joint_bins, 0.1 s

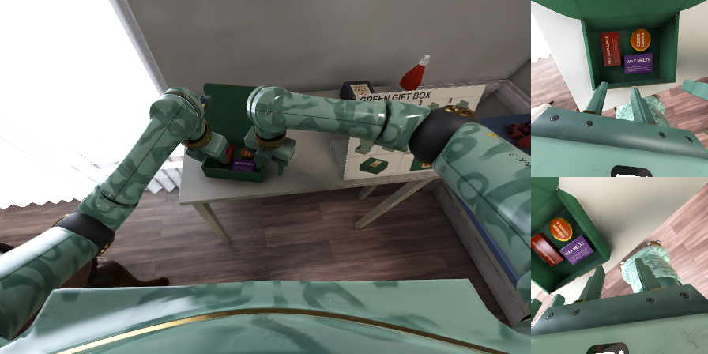R joints 77 15 -86 94 104 -110 140, 452 -20 113, 2 -1 -100, -44 -90 0, 54. L joints 40 21 -38 111 83 -134 70, 486 130 122, 24 -10 -97, -44 -90 -2, 41. Torso joints 295. Base. Camera 150 -1 584, 50 -1 -87, -2 -100 0

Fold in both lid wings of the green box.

128 130 129 132 125 128 122 132 127 132 133 129 127 135 112 111 128 128 128 128
